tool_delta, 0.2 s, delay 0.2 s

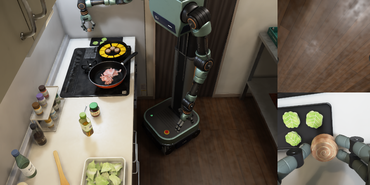R -470 1069 1817, 5 100 7, -100 4 7, 34, tips 0 -26 145, 12 24 146, -12 25 146. L 283 1508 1094, -3 99 -13, 86 9 51, 126, tips 0 75 145, 12 -74 147, -12 -74 147. Base. Camera 2063, -3 72 70, 100 5 0

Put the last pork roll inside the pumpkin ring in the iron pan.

R598476438501505479485t500502499i500498500m500498500 L500500500500500500500 B500500500
